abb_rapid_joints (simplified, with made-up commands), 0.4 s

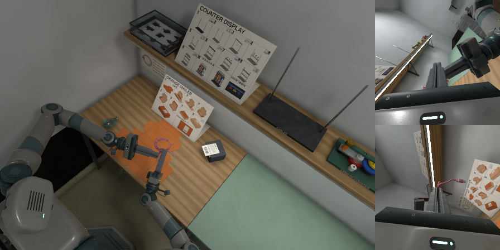R joints 47 35 -85 116 -75 -64 19, 635 -48 1143, 81 33 49, 46 18 -87, 5. L joints 69 45 -86 122 146 9 50, 580 -41 1171, 37 -93 1, -53 -22 -82, 1. Torso joints 790. Base. Camera 148 -442 2308, 49 29 -82, 63 -77 11
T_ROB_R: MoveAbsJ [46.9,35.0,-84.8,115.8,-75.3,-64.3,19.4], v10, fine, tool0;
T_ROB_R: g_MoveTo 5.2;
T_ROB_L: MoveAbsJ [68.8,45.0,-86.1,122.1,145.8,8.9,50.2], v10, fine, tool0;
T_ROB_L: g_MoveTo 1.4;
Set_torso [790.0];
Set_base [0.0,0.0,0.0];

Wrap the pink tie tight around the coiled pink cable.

T_ROB_R: MoveAbsJ [47.0,34.9,-84.8,115.8,-75.2,-64.3,19.3], v10, fine, tool0;
T_ROB_R: g_MoveTo 0.0;
T_ROB_L: MoveAbsJ [71.2,45.1,-83.2,117.4,155.0,4.2,100.8], v150, fine, tool0;
T_ROB_L: g_MoveTo 0.0;
Set_torso [788.8];
Set_base [0.0,0.2,0.0];
